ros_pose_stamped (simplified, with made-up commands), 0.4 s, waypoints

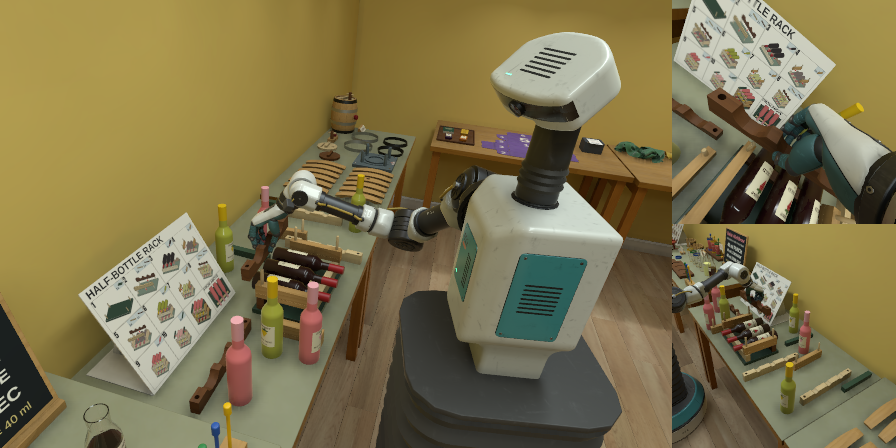R 506 -454 207, -2 13 -99, 100 -5 -3, 18, tips 16 30 124, 21 64 126, 4 62 125, -13 60 122, -28 59 109. Base. Camera 276 620 902, 2 -88 -48, -100 -7 7
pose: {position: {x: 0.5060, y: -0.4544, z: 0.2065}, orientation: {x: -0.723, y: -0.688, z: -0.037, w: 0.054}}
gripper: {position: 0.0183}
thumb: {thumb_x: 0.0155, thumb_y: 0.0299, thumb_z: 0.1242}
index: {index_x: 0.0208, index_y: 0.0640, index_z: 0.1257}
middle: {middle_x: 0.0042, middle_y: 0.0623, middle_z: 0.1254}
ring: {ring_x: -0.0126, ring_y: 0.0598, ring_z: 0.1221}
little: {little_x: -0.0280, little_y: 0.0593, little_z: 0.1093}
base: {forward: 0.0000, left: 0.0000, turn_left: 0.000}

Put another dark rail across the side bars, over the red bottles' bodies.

pose: {position: {x: 0.4791, y: -0.5290, z: 0.1930}, orientation: {x: -0.732, y: -0.677, z: -0.061, w: 0.058}}
gripper: {position: 0.0038}
thumb: {thumb_x: 0.0150, thumb_y: 0.0559, thumb_z: 0.1142}
index: {index_x: 0.0198, index_y: 0.0480, index_z: 0.1204}
middle: {middle_x: 0.0042, middle_y: 0.0561, middle_z: 0.1223}
ring: {ring_x: -0.0121, ring_y: 0.0550, ring_z: 0.1203}
little: {little_x: -0.0280, little_y: 0.0592, little_z: 0.1093}
